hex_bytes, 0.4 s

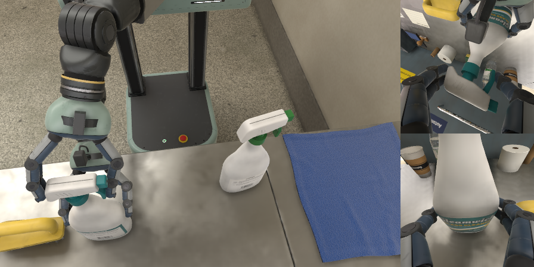R -189 593 168, 11 50 -86, -99 0 -13, 97, tips 0 -59 146, 12 55 146, -12 56 146. L -189 445 165, -17 70 -70, 93 34 12, 83, tips 0 58 145, 12 -42 147, -12 -43 147. Camera 677, 3 85 52, 100 -3 0

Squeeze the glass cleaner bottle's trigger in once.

8007FE8008008008005988008008008008008008008008007FD8078018008008009118007167CE8009027C78009087C7
